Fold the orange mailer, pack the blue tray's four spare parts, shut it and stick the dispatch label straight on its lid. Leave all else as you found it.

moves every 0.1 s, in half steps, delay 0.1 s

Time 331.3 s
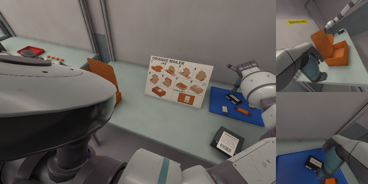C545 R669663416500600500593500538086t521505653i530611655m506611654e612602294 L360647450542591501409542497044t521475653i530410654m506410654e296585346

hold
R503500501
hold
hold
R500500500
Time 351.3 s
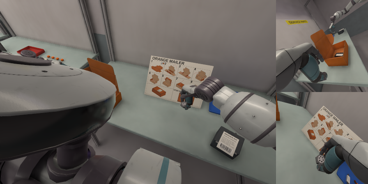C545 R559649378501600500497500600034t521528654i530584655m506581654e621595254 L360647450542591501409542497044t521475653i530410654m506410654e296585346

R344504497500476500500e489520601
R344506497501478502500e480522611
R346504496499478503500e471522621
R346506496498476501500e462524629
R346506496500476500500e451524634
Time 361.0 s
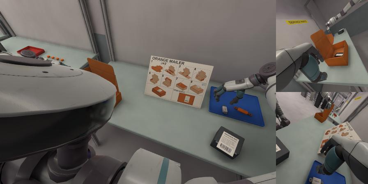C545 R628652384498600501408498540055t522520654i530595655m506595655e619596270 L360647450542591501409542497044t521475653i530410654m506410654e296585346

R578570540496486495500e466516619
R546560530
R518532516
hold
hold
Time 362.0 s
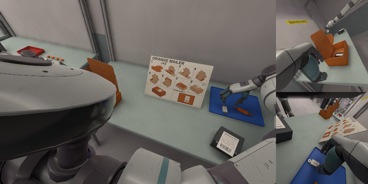C545 R642664391500600500405500532055t522520654i530595655m506595655e613600293 L360647450542591501409542497044t521475653i530410654m506410654e296585346

hold
hold
hold
R498540501500502500500t500503500i500497500m500497500
R499578503500504500500t500505500i500495500m500495500
R501594502500504500500t500505500i500494500m500495500
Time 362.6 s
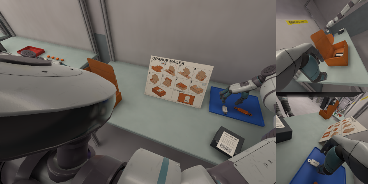C545 R642666391500600500405500532053t522521654i530595655m506595655e613601294 L360647450542591501409542497044t521475653i530410654m506410654e296585346

R501574502t500505500i500494500m500495500e491528510
R500548500t500505500i500494500m500495500e494514507
R497522499t499505500i500494500m500495500
R500506500t499505500i500494500m500495500
Rt500505500i500494500m500495500
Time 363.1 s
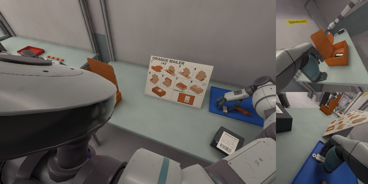C545 R642682391500600500406500534037t522528654i530585655m506586655e611608296 L360647450542591501409542497044t521475653i530410654m506410654e296585346

Rt500506500i500494500m500495500
Rt500507500i500494500m500495500
Rt500507499i500494500m500495500
Rt500508499i500494500m500495500
Rt500506499i500497499m500499500
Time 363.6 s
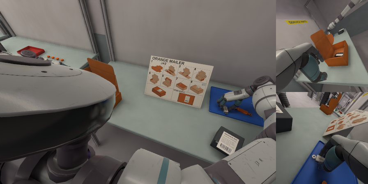C545 R642682391501600500406501534024t521533654i530576655m506579655e610608296 L360647450542591501409542497044t521475653i530410654m506410654e296585346

Rt501512497i500494497m500498498
Rt501519495i499490496m500496498
Rt501520494i499489496
R499502498i500488496m501495498
R499490498i500488496
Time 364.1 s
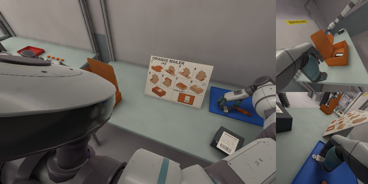C545 R642682391500600500406500534021t521535654i529575655m505578654e610608296 L360647450542591501409542497044t521475653i530410654m506410654e296585346

R500472500m500494498
R501438502
R500418500
R499440498
R499478498
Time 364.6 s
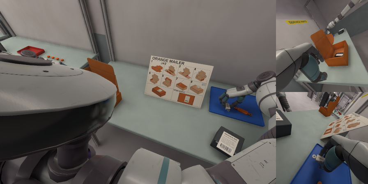C545 R642671392500600500406500534021t521535653i530575655m505578655e612604294 L360647450542591501409542497044t521475653i530410654m506410654e296585346

hold
hold
hold
hold
R499498498
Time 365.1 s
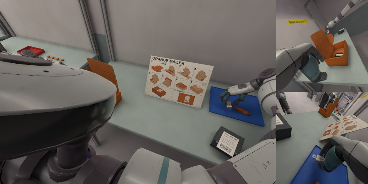C545 R642669391500600500406500534021t521535653i530575655m505578655e612603293 L360647450542591501409542497044t521475653i530410654m506410654e296585346

R500498496
R501498497
hold
hold
hold
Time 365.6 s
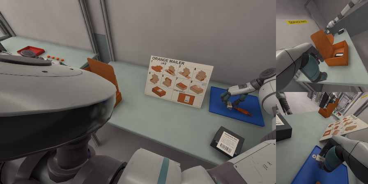C545 R642668391500600500406500534021t521535653i530575655m505578655e613603293 L360647450542591501409542497044t521475653i530410654m506410654e296585346

R474446485500506500500e522472449
R447400468500512500500e537456408
R419398458500516500500e535458387
R396434460501520502500e525476391
R374464465501526502500e520486394
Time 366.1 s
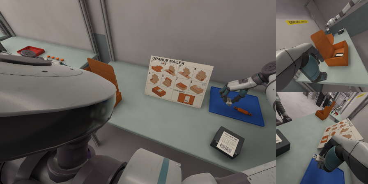C545 R630652385501600500409501542021t521535653i530575655m505578655e618596278 L360647450542591501409542497044t521475653i530410654m506410654e296585346

R361478470502528504500e513488399
R350486475502524504500e507490421
R348490480502520504500e503494446
R347496487502518504500e501498467
R347502494502516504500e501498487
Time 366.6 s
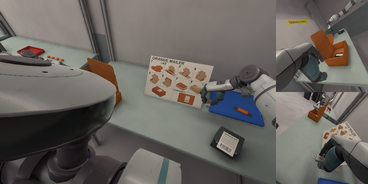C545 R593647379501600500420501560021t521535653i530575655m505578655e621593256 L360647450542591501409542497044t521475653i530410654m506410654e296585346

R346508496499514503500t502518495m501494497e501498506
R347506498501514502500e500498520
R346504496502514504500
R345504494502514504500
R346504496501514502500
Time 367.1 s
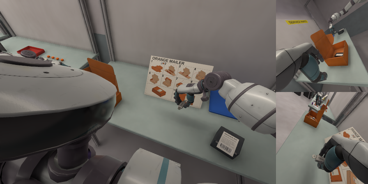C545 R554649378501600499429501570021t521535653i530575655m506578654e621592259 L360647450542591501409542497044t521475653i530410654m506410654e296585346

R346506496501516502500e491506571
R346506496501516502500e488504584
R347504498503514501500e480508600
R349506497503514501500e469516616
R349504497503514501500e458520627
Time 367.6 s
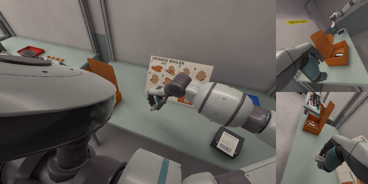C545 R514650377500600499439501579021t521535653i530575655m506578654e618594279 L360647450542591501409542497044t521475653i530410654m506410654e296585346

R348504495501514502500e445524637
R347504498501514502500e428526646
R348506506500512500500e411528653
R350506516502510499500e395526651
R357508537503508501500e386524640
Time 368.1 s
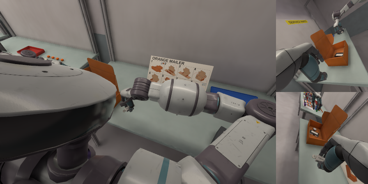C545 R475652378500600499449501586021t521535653i530575655m506578654e602600316 L360647450542591501409542497044t521475653i530410654m506410654e296585346

R364508558503506501500e380520625
R374514578500510500500e376518612
R385520593500516500500e376518597
R402532607503532501500e376526581
R423536609503542501500e384530565
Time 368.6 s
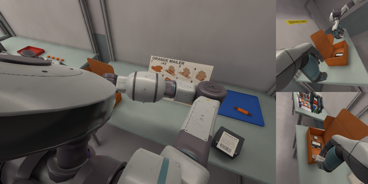C545 R442656396500600499460501591021t521535653i530575655m506578654e570605348 L360647450542591501409542497044t521475653i530410654m506410654e296585346

R458524575503530501500
R487510530
R504500505504502500500
hold
R503506501
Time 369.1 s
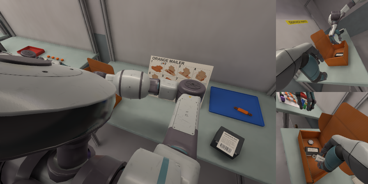C545 R434660408500600500476500597021t521535653i530575655m506578654e554609357 L360647450542591501409542497044t521475653i530410654m506410654e296585346

R504536509
R506568515
R507588512500502500500e500544489
R505586507e498540490
R502568504
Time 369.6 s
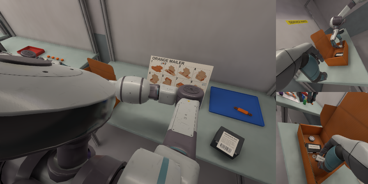C545 R435674411500600500477500597021t521535653i530575655m506578654e554615355 L360647450542591501409542497044t521475653i530410654m506410654e296585346

R500546500
R500522500
hold
R500500500
hold
Rt502514497i500491497m500496498
R500502500t501505499i500497499m500498499
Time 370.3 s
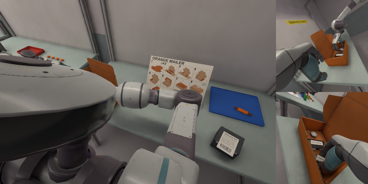C545 R435682411500600500477500597021t521535653i530575655m506578654e553621354 L360647450542591501409542497044t521475653i530410654m506410654e296585346

Rt500499500i500501500m500501500
R500502500
R500496500t500499500m500501500
R500462500t500499500i500501500m500501500
R499422498t500497500i500503500m500503500e505454511
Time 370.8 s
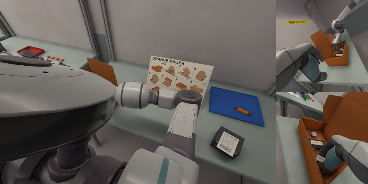C545 R435682411500600500477500597025t522533654i530577655m506580654e553621354 L360647450542591501409542497044t521475653i530410654m506410654e296585346

R497396484500498500500t500494499i500509499m500506500e508438514
R499394463500492500500t500492499i500512499m500509500e517438508
R525416433499476498500t500491500i500512500m500511500e554450483
R557436408499462498500t500492500i500509500m500509500e590460455
R589460399498466501500t500496500e617472428
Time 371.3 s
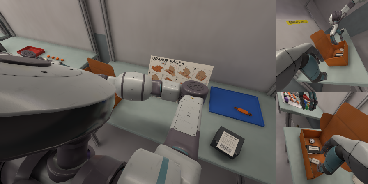C545 R436659404500600501470499595045t521525653i530590654m506590654e559608355 L360647450542591501409542497044t521475653i530410654m506410654e296585346

R609472403498476501500e623476412
R621484416e622482400
R627490430496500500500e618482389
R636494451496510500500e610486377
R644494471497516499500e601482370
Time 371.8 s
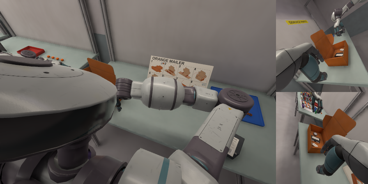C545 R464652381500600501454499589054t521521653i530595654m506595654e589603331 L360647450542591501409542497044t521475653i530410654m506410654e296585346

R649498488497520499500e590482366
R650498499497524499500e578484367
R648496504497524499500e564480370
R647496502497524499500e552480373
R647494502499526498500e544482374
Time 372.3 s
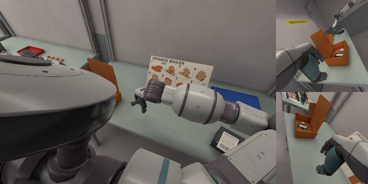C545 R502651377499600501470499595054t521521653i530595654m506595654e612599297 L360647450542591501409542497044t521475653i530410654m506410654e296584346

R647494502499526498500e534482381
R648496504499524498500e527482386
R648496504500524500500e518482394
R647496502500524500500e511486404
R645494503499524498500e509484414
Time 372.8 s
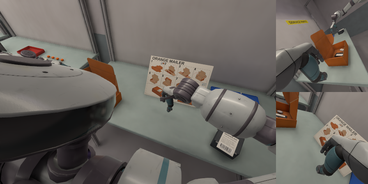C545 R540650378499600500492500600054t521521653i530595654m506595654e620594266 L360647450542591501409542497044t521475653i530410654m506410654e296585346

R647496502499524498500
R645494503499526498500
R647496502499526498500
R647496502502524499500
R648498504502524499500e498488464
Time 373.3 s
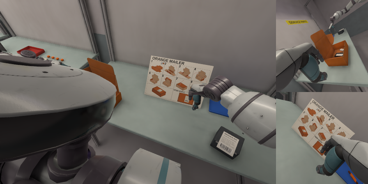C545 R578648378499600499514501599054t521521653i530595654m506595654e621591247 L360647450542591501409542497044t521475653i530410654m506410654e296585346

R646502505499526498500
R647504507499528498500
R645508508501528497500
R645512508501530497500
R645514510501532497500e501500513
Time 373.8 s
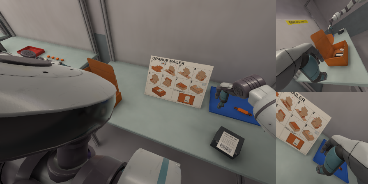C545 R617649379499600500537501593054t521521653i530595654m506595654e621590241 L360647450542591501409542497044t521475653i530410654m506410654e296585346

R645516510501532497500
R644518512501530497500
R641524514499530498500
R633530517501528497500
R602550524501518497500e500516556
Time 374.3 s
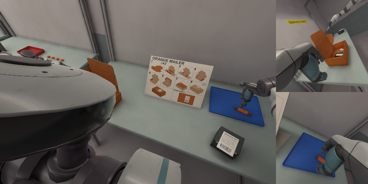C545 R655653382499600500561501579054t521521653i530595654m506595654e621592247 L360647450542591501409542497044t521475653i530410654m506410654e296585346

R568566527e499516553
R534548523500502496500
hold
hold
hold
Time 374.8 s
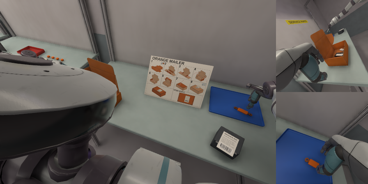C545 R672664386499600500567501574054t521521653i530595654m506595654e621595257 L360647450542591501409542497044t521475653i530410654m506410654e296585346

hold
R499502503
R500502504
R498502505
hold
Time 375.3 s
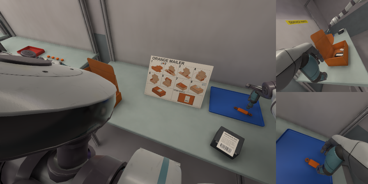C545 R671663387500600500567500574054t521521653i530595654m506595654e621595257 L360647450542591501409542497044t521475653i530410654m506410654e296585346

hold
hold
R502542499t500503500i500498500m500498500
R501580497500498500500t500505500i500496500m500496500
R499594498m500496500
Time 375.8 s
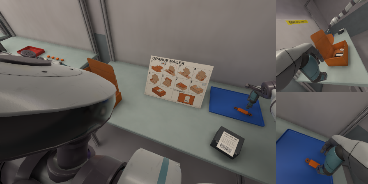C545 R671666387500600500567500574053t521521653i530594654m506594654e621596258 L360647450542591501409542497044t521475653i530410654m506410654e296585346

R502574499t500504500i500496500m500496500
R498548501t500503500i500496500m500496500
R499524498t500503500m500496500e500502504
R499506498t500503500i500497500m500496500
Rt500503500i500497500m500496500
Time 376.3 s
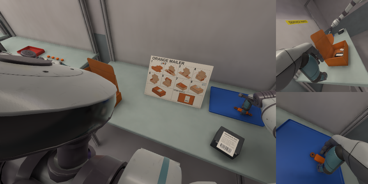C545 R671682387500600500566500575040t522527653i530588654m506588654e620601260 L360647450542591501409542497044t521475653i530410654m506410654e296585346

Rt500503500i500497500m500496500
Rt500503500i500497500m500496500
Rt500504500i500497500m500496500
Rt500504500i500497500m500496500
Rt500505500i500497500m500496500
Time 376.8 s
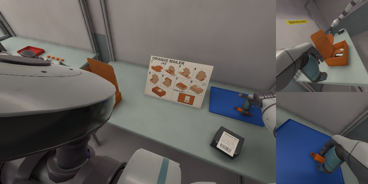C545 R671682387500600500567500575033t522529653i530584654m506581654e620601260 L360647450542591501409542497044t521475653i530410654m506410654e296585346

Rt500505500i500497500m500495500
Rt500505500i500497500m500495500
Rt500501500i500497501m500501500
R503504501i500497501m500501500
R501492502i500495500
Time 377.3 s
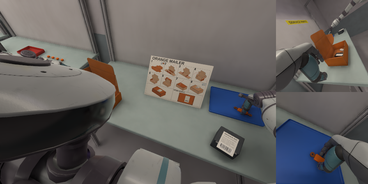C545 R671682387500600500566500575026t522532654i530579655m506577655e620601260 L360647450542591501409542497044t521475653i530410654m506410654e296585346

R500476500t500507499i500498499m500498499
R500440500t501513497i500495498m500496499
R502418499t501515496i500493497m500494498
R500438500t501511497
Rt499494502i500504502m500501501
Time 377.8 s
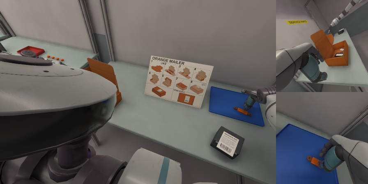C545 R671672387500600500567500575010t522543651i530572653m506574653e620598258 L360647450542591501409542497044t521475653i530410654m506410654e296585346

R500502500t499494503i500503502m500499501
Rt499497503i500501502m500498502
Rt500503501i500496501m500496501
Rt500505500i500496500m500495500
R499498498t500506500i500494500m500494500
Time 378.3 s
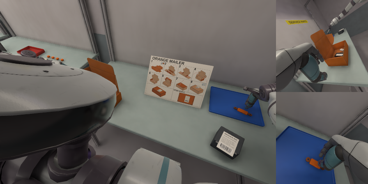C545 R671669387500600500567500575010t522542653i530572655m506571655e621597258 L360647450542591501409542497044t521475653i530410654m506410654e296585346

R500496496t500505500i500494500
Rt500505500m500497500
hold
Rt500507498i499494498m500497499
Rt501513495i499490496m500496497
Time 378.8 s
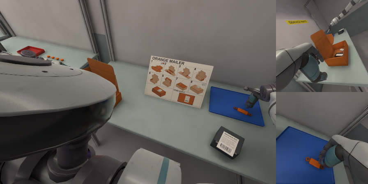C545 R671668386500600500567500575000t522549654i530565655m506564655e621597257 L360647450542591501409542497044t521475653i530410654m506410654e296585346

Rt501513495m500496498
Rt501506498i500495498m500499500
R500502500t501501500i500498499m500502501
R499504498500498500500t500494500i500505500m500508501
R497506497500496500500t500482501i500517502m500520502
R497508497t500478500i500521501m500524501
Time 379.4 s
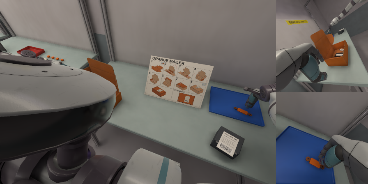C545 R671669386500600500566500575000t521548653i530567655m506567654e621597257 L360647450542591501409542497044t521475653i530410654m506410654e296585346

R499508498t500480500i500521500m500515499
R500510500t500489500i500511498m500511499
R500510500i500505499
R500510500
R500508500m500501500
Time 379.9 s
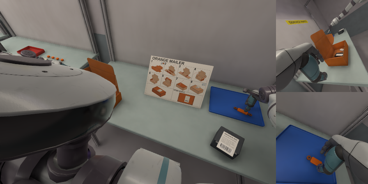C545 R670671386500600500565500576046t521525653i530591655m506591654e621598257 L360647450542591501409542497044t521475653i530410654m506410654e296585346

R500510500
R500512500
R500514500e500494500
R500512500e500494500
R500512500
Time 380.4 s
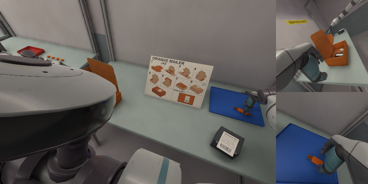C545 R670674386500600500565500576046t521524653i530591655m506591654e620598257 L360647450542591501409542497044t521475653i530410654m506410654e296585346

R500512500
hold
R502502499
hold
hold
R500520500t500502500i500498500m500498500
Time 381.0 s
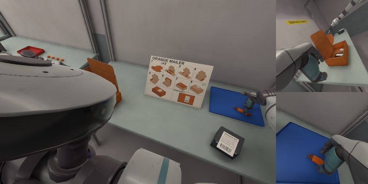C545 R671676386500600500565500576046t521524653i530591655m506591654e620599258 L360647450542591501409542497044t521475653i530410654m506410654e296585346

R500538500t500506500i500495500m500495500
R499538498i500495500
R500522500t500505500i500495500m500495500
Rt500504500i500495500m500495500
Rt500505500i500495500m500495500
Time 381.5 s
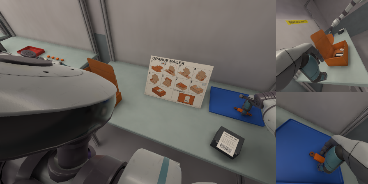C545 R671682385500600500565500576036t521530653i530586655m506586654e620601259 L360647450542591501409542497044t521475653i530410654m506410654e296585346

R500506500t500505500i500494500m500495500
Rt500505500i500494500m500495500
Rt500506500i500494500m500495500
Rt500502500i500499500m500495500
Rt501508498i500495498m500499499
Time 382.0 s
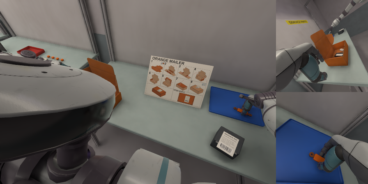C545 R671682385500600500565500576025t521533654i530578655m506579655e620601259 L360647450542591501409542497044t521475653i530410654m506410654e296585346

Rt501514496i500492497m500498498
Rt502519494i500489496m500496497
hold
Ri499489497m500495499
Rt502518496
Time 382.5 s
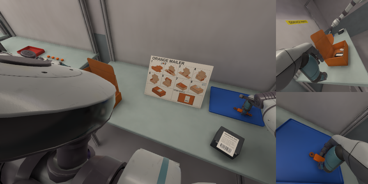C545 R671682385500600500565500576023t521535653i530577654m506578654e620601259 L360647450542591501409542497044t521475653i530410654m506410654e296585346

Rt501513497i500492498m500496499
R499506498505500496500t501504499i500497499m500499499
R497506497508500494500t500499500i501500500m500500499
R498510494507500495500i500501500m500501500
R498512496t501499500m500501500
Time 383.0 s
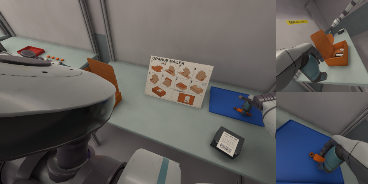C545 R670682385503600504565495576025t521534653i530579655m505580654e620601257 L360647450542591501409542497044t521475653i530410654m506410654e296585346

R499514498t500498500i500500499
Rt500495500i500502499m500503499
Rt500494500
Rt500494501i500502500
Rt500497502i500500501m501500501
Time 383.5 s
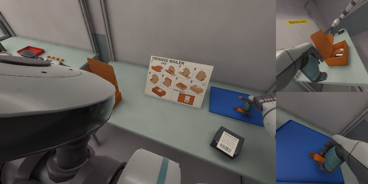C545 R670682385503600504565495576029t521533652i530582654m505583653e620601256 L360647450542591501409542497044t521475653i530410654m506410654e296585346

Rt500501502i500497501m501497501
Rt500502501i500496500
R500512500t500503500i500494499m500495500
Ri500496499m500499500
Rt501508498i499493498m500498499
Rt502515496i499490497m500497498
Rt502517496i500489497m500496498
